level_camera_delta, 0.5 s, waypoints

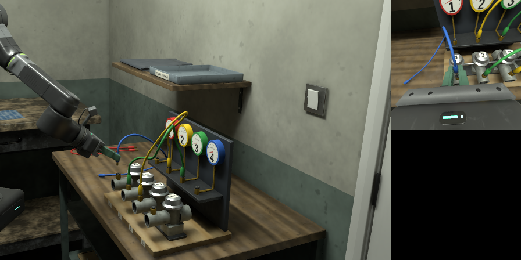R -230 475 1365, 72 56 40, 49 0 -87, 12. Base. Camera 648, 1 27 96, 100 -5 0

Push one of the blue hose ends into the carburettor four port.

R500515500501500499488 B500500500
